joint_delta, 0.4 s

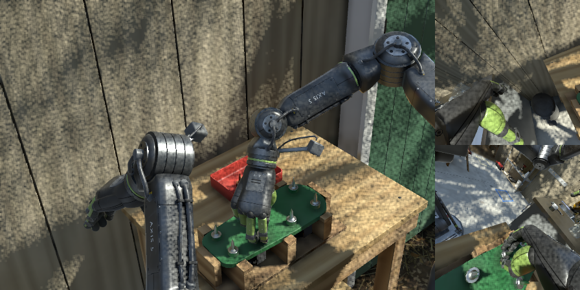R joints 112 29 -118 93 -37 51 119, 441 -39 86, -1 0 -100, -20 98 1, 13, tips 14 32 124, 24 59 125, 5 60 124, -10 43 56, -22 41 51. L joints 91 38 -54 93 63 -102 43, 550 203 258, 0 0 -100, -100 0 0, 96, tips 15 12 123, 21 -106 124, 4 -106 125, -13 -107 122, -28 -104 102. Torso joints 347. Base. Camera 32 691 918, 46 -67 -59, -85 -53 -6

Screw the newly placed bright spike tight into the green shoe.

R464470542432513612378507t500496500i500504500m500504500r500500500l501500500 B500500500
